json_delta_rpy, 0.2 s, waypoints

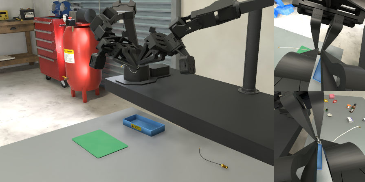R 407 47 1044, -15 79 -59, 91 34 23, 8. L 397 64 1060, 43 -67 -61, -90 -35 -26, 5. Camera 894 796 1250, -52 -80 -30, -83 56 -3

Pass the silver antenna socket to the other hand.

{"right": {"rotation": {"roll": 0.0, "pitch": 0.0, "yaw": 0.1}, "grip": 0.00}, "left": {"rotation": {"roll": 0.0, "pitch": 0.1, "yaw": 0.0}, "grip": 0.00}}
